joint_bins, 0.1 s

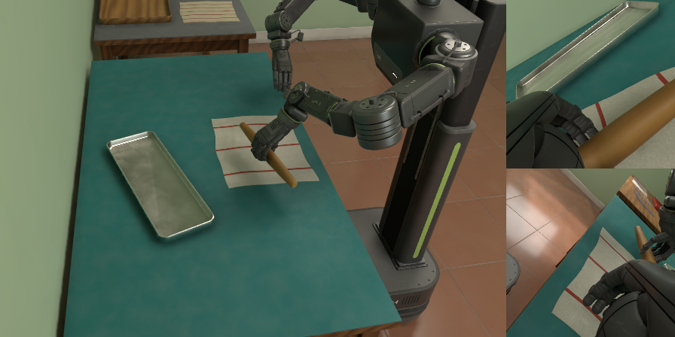R joints 69 79 -88 125 106 -52 -54, 359 -221 95, 0 0 -100, 3 100 0, 36, tips 13 15 105, 18 64 105, 3 64 105, -10 64 102, -23 66 92. L joints 85 38 -109 117 39 -72 112, 492 90 68, 0 -17 -98, -96 -26 5, 33, tips 11 -15 104, 18 -60 105, 3 -60 105, -10 -60 102, -23 -59 92. Torso joints 693. Base. Camera 777 1151 895, -18 -75 -63, -98 20 4

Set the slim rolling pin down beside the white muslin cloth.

127 128 128 127 128 128 127 115 128 128 128 128 128 128 128 128 128 128 128 128 128 128 128 128 118 128 127 128 128 126 55 129 122 126 128 131 128 129 130 128 128 128 128 127 128 128 128 128 128 128
